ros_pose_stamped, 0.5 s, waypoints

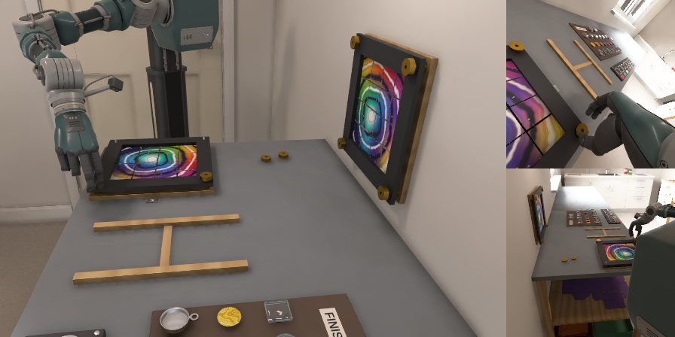R 547 -552 55, -1 1 -100, 97 -24 -2, 35, tips 17 24 123, 23 73 125, 6 74 125, -10 40 64, -21 39 58. Base. Camera 1304 -776 452, -66 59 -46, 66 75 2
pose: {position: {x: 0.5474, y: -0.5525, z: 0.0548}, orientation: {x: -0.788, y: -0.615, z: 0.001, w: 0.010}}
gripper: {position: 0.0352}
thumb: {thumb_x: 0.0173, thumb_y: 0.0235, thumb_z: 0.1234}
index: {index_x: 0.0234, index_y: 0.0734, index_z: 0.1251}
middle: {middle_x: 0.0062, middle_y: 0.0741, middle_z: 0.1248}
ring: {ring_x: -0.0101, ring_y: 0.0401, ring_z: 0.0644}
little: {little_x: -0.0210, little_y: 0.0395, little_z: 0.0579}
base: {forward: 0.0000, left: 0.0000, turn_left: 0.000}

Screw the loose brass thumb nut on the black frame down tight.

pose: {position: {x: 0.5338, y: -0.5447, z: 0.0475}, orientation: {x: -0.784, y: -0.620, z: -0.004, w: -0.007}}
gripper: {position: 0.0013}
thumb: {thumb_x: 0.0175, thumb_y: 0.0497, thumb_z: 0.1158}
index: {index_x: 0.0227, index_y: 0.0588, index_z: 0.1223}
middle: {middle_x: 0.0062, middle_y: 0.0591, middle_z: 0.1211}
ring: {ring_x: -0.0101, ring_y: 0.0404, ring_z: 0.0632}
little: {little_x: -0.0204, little_y: 0.0388, little_z: 0.0566}
base: {forward: 0.0001, left: 0.0000, turn_left: 0.000}
